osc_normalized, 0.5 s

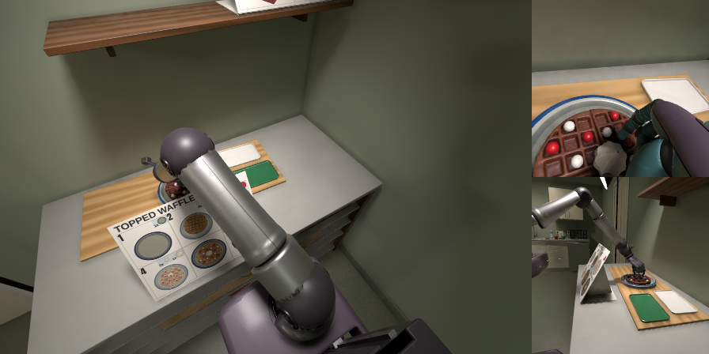R 714 129 74, 18 16 -97, 67 -74 0, 29, tips 15 17 124, 15 77 126, 7 45 64, -10 42 57, -22 41 52. Base. Camera 11 117 808, 56 -32 -76, -49 -87 0

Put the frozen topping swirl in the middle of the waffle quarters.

[-0.005, 0.000, 0.509, 0.000, 0.000, 0.000, -0.49, 0.002, -0.151, -0.009, 0.000, 0.145, -0.010, 0.000, -0.003, 0.049, 0.002, -0.008, 0.046, 0.006, -0.019, 0.031, 0.000, 0.000, 0.000]
